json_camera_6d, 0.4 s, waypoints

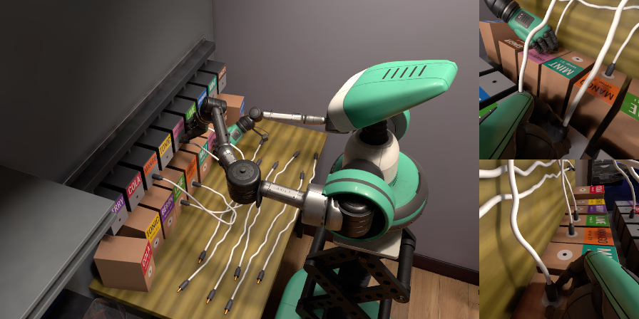R -96 -39 1810, -71 36 60, -32 60 -73, 16, tips 15 25 124, 15 68 126, 6 44 74, -10 40 66, -22 39 59. L -200 -70 1540, -81 51 29, -29 10 -95, 4, tips 17 -36 123, 16 -65 126, 6 -45 63, -10 -43 56, -22 -42 51. Base. Camera 1264, 0 -73 -68
{"right": {"position": [-0.096, -0.039, 1.810], "rotation": [0.625, 0.715, 0.312, -0.320, 0.599, -0.734], "gripper": 0.016, "thumb": [0.015, 0.025, 0.124], "index": [0.015, 0.068, 0.126], "middle": [0.006, 0.044, 0.074], "ring": [-0.010, 0.040, 0.066], "little": [-0.022, 0.039, 0.059]}, "left": {"position": [-0.200, -0.070, 1.540], "rotation": [0.516, 0.854, -0.069, -0.287, 0.096, -0.953], "gripper": 0.004, "thumb": [0.017, -0.036, 0.123], "index": [0.016, -0.065, 0.126], "middle": [0.006, -0.045, 0.063], "ring": [-0.010, -0.043, 0.056], "little": [-0.022, -0.042, 0.051]}, "base": [0.000, 0.000, 0.000]}

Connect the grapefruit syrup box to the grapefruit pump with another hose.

{"right": {"position": [-0.096, -0.039, 1.810], "rotation": [0.625, 0.715, 0.313, -0.320, 0.600, -0.734], "gripper": 0.015, "thumb": [0.015, 0.025, 0.124], "index": [0.015, 0.069, 0.126], "middle": [0.006, 0.044, 0.074], "ring": [-0.010, 0.040, 0.065], "little": [-0.021, 0.039, 0.059]}, "left": {"position": [-0.201, -0.069, 1.541], "rotation": [0.517, 0.853, -0.068, -0.287, 0.098, -0.953], "gripper": 0.018, "thumb": [0.015, -0.024, 0.123], "index": [0.015, -0.072, 0.125], "middle": [0.006, -0.044, 0.069], "ring": [-0.010, -0.042, 0.060], "little": [-0.022, -0.041, 0.054]}, "base": [0.000, 0.000, 0.000]}
